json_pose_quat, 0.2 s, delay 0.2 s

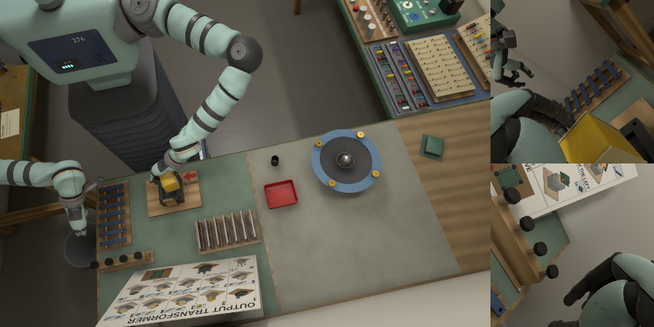R 496 -128 171, 3 -35 -94, 100 2 2, 11, tips 13 23 105, 13 56 106, 5 37 63. L 385 145 169, 4 -6 -100, -16 98 -7, 41, tips 13 -11 105, 17 -65 105, 3 -65 105. Base. Camera 776 392 1097, -38 1 -93, 20 98 -7
{"right": {"position": [0.496, -0.128, 0.171], "rotation": [0.134, 0.692, 0.700, -0.115], "gripper": 0.011, "thumb": [0.013, 0.023, 0.105], "index": [0.013, 0.056, 0.106], "middle": [0.005, 0.037, 0.063]}, "left": {"position": [0.385, 0.145, 0.169], "rotation": [0.020, -0.081, 0.996, -0.033], "gripper": 0.041, "thumb": [0.013, -0.011, 0.105], "index": [0.017, -0.065, 0.105], "middle": [0.003, -0.065, 0.105]}, "base": [0.000, 0.000, 0.000]}

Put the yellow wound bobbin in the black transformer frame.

{"right": {"position": [0.496, -0.128, 0.172], "rotation": [0.134, 0.692, 0.700, -0.114], "thumb": [0.013, 0.022, 0.105], "index": [0.013, 0.057, 0.105], "middle": [0.005, 0.036, 0.063]}, "left": {"position": [0.384, 0.123, 0.144], "rotation": [0.030, -0.014, 0.999, -0.043], "gripper": 0.026, "thumb": [0.015, -0.033, 0.101], "index": [0.017, -0.050, 0.102], "middle": [0.004, -0.058, 0.104]}}
